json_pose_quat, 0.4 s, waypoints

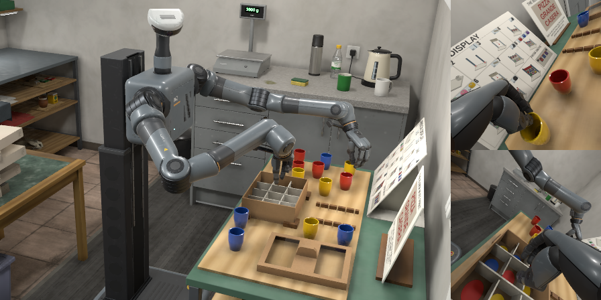R 523 -66 110, -3 8 -100, 1 100 8, 24, tips 17 27 123, 25 67 125, 6 67 124, -13 40 65. L 769 267 72, 0 -7 -100, -86 51 -3, 0, tips 17 -38 124, 24 -53 125, 6 -51 125, -13 -40 66. Base. Camera 824 -1721 878, -27 89 -37, 95 31 5
{"right": {"position": [0.523, -0.066, 0.110], "rotation": [0.015, -0.003, -0.999, -0.039], "gripper": 0.024, "thumb": [0.017, 0.027, 0.123], "index": [0.025, 0.067, 0.125], "middle": [0.006, 0.067, 0.124], "ring": [-0.013, 0.040, 0.065]}, "left": {"position": [0.769, 0.267, 0.072], "rotation": [0.019, 0.494, -0.869, 0.029], "gripper": 0.000, "thumb": [0.017, -0.038, 0.124], "index": [0.024, -0.053, 0.125], "middle": [0.006, -0.051, 0.125], "ring": [-0.013, -0.040, 0.066]}, "base": [0.000, 0.000, 0.000]}

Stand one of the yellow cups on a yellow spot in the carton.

{"right": {"position": [0.510, -0.151, 0.114], "rotation": [0.020, -0.003, -0.999, -0.036], "thumb": [0.017, 0.026, 0.123], "index": [0.026, 0.067, 0.124], "middle": [0.006, 0.066, 0.124], "ring": [-0.013, 0.040, 0.066]}, "left": {"position": [0.768, 0.265, 0.087], "thumb": [0.020, -0.065, 0.111], "index": [0.023, -0.039, 0.118], "middle": [0.006, -0.038, 0.118], "ring": [-0.013, -0.040, 0.061]}}
